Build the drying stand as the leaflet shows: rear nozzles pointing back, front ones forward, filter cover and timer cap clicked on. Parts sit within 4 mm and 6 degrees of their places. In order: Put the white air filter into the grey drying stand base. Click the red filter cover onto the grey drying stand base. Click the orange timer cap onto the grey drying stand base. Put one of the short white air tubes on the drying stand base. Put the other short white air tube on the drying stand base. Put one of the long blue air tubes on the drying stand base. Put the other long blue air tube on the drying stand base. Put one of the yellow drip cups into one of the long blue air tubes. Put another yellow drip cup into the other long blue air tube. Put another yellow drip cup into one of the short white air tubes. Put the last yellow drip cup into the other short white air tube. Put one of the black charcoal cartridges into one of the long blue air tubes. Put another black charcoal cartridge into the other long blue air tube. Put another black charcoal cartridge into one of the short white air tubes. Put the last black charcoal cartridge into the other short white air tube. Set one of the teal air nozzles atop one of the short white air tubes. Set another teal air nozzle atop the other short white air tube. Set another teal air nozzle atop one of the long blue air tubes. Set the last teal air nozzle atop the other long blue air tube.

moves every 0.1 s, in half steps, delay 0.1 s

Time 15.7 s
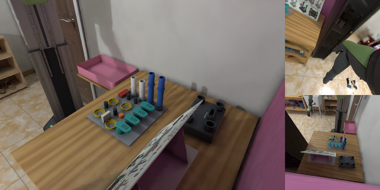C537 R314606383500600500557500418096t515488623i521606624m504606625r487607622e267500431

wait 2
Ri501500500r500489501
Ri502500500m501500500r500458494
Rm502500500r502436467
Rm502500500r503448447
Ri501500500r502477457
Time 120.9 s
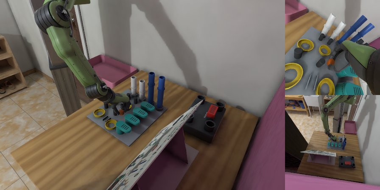C537 R476651416503600502576496565019t515529624i524563626m506563625r490541558e428540409

Ri498488496m500492497
R500498500500498500500r500501499
Rt502521493
Rm500491496
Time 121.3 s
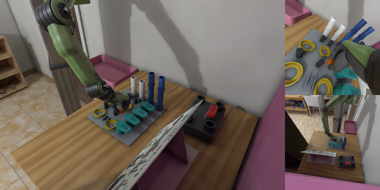C537 R476649416503600503573496568019t515529624i525563626m506563625r490542556e429538408

R500498500t503522493i497488496
R500492500500494500500i497487496
R503484499500486500500
R513472494498478499500
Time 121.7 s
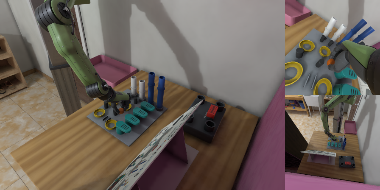C537 R476649416503600503572496570019t515529624i524563626m506563625r490543556e430538408

R529464489496472500500
R558462481492478498500
R582464474491488495500
R601468471489500491500
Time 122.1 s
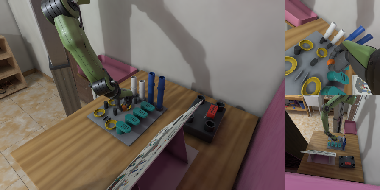C537 R480643414503600501560497580019t515529624i524563626m506563625r490543556e438532407

R606470474489510487500
R607474477492518486500
R605474479493524484500
R603476482496528484500
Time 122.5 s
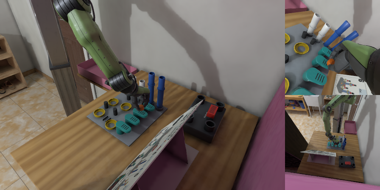C537 R503636408511599493563498578019t515529624i524563626m506563625r490543556e447530408

R599474486498532480500
R591476491500532481500
R583478493503532483500
R576480496506534482500
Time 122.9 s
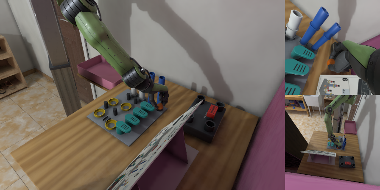C537 R524631405521597488577491563019t515529624i524563626m506563625r490543556e451533410

R573482502507534483500
R569482506507532483500
R564484510509532484500
R559486514511532486500
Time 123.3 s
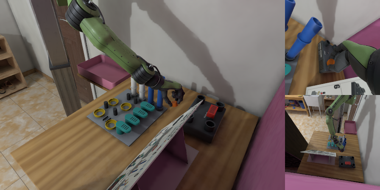C537 R540626405528595487588479542019t515529624i524563626m506563625r490543556e452538412

R554488518513532487500
R551492523514532488500
R547494530516532489500
R545496538515532490500
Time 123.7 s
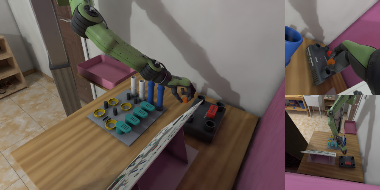C537 R551624408534593488593468519019t515529624i524563626m506563625r490543556e453545415

R543498542516532493500
R535504551516532496500
R528508558517530498500
R522512569516530500500
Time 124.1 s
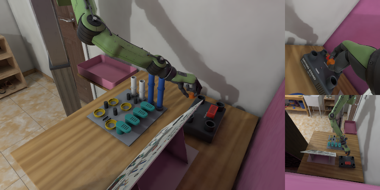C537 R559624417537593491593463493019t515529624i524563626m506563625r490543556e455554420

R513514577516528505500
R496520586513526510500
R482524589510524515500
R464528588507520520500
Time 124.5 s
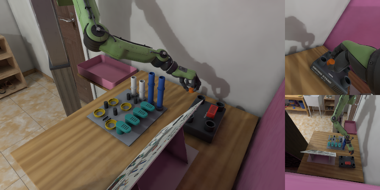C537 R562627432532594494590467470019t515529624i524563626m506563625r490543556e456564429

R451528583503516523500
R443526569500512523500
R445522554499506521500
R458518536497504517500t504522493i498486495m500491497
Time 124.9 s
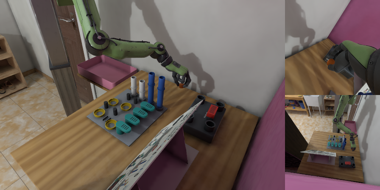C537 R552632449517598494589482458019t515529624i524563626m506563625r490543556e453573437

R470512524497502512500
R486506512
hold
hold
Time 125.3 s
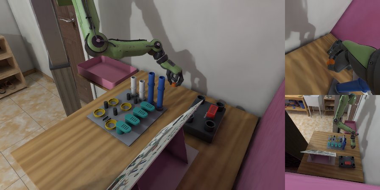C537 R546634454509599492590489457019t516529624i525563626m506563625r490543556e451576440

hold
R499500502500500500500
hold
R500504500
R500518500e500516500
R500534500e500534500
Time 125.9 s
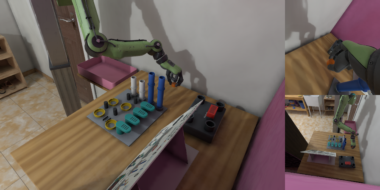C537 R545635454508599492590489457019t516529624i525562626m506563625r490543556e451576440

R500548500e499546502
R500554500e501548503
R499552502e501548503
R501542503e501546498
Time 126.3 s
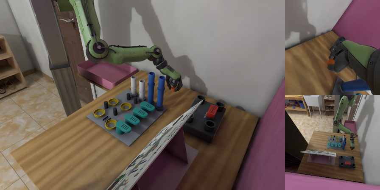C537 R545644454508599493590490457019t516529624i525562626m506563625r490543556e451584440

R501524503e500534496
R500508500
hold
hold
